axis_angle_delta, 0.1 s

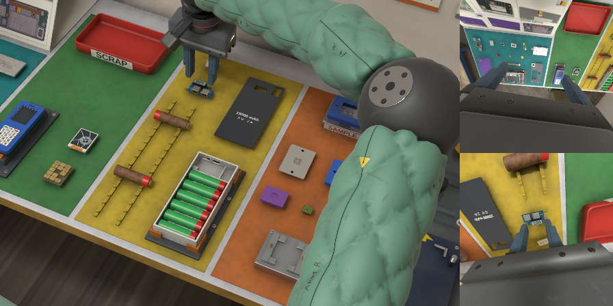R 812 236 43, 0 0 -100, -13 99 0, 34. L 676 605 303, 0 0 -100, 0 -100 0, 110. Camera 6 -255 932, 57 30 -76, 51 -86 5

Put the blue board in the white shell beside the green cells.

right position: -0.1 0.2 -1.3
left position: 0.1 0.0 0.0; rotation: -0.68 0.45 -0.59 0.1
